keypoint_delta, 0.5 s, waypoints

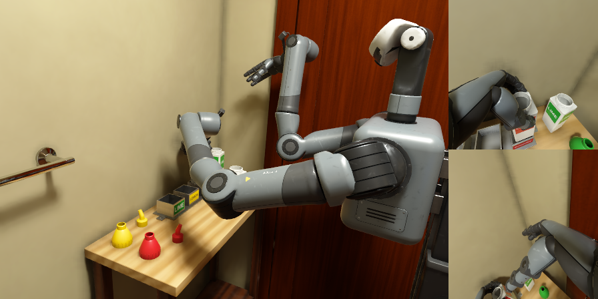R 107 67 1214, -79 61 -10, -12 1 99, 96, tips 17 -13 122, 29 106 123, 6 107 125, -18 107 121. L -77 340 1147, 27 77 58, 89 3 -46, 53, tips 17 -11 124, 27 -81 125, 6 -81 124, -16 -81 121. Base. Camera 521, 1 28 96, 100 -4 0

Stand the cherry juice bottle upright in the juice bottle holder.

R500500500 L500529500495501502503500498t500497500i500501500m500501501r500500500
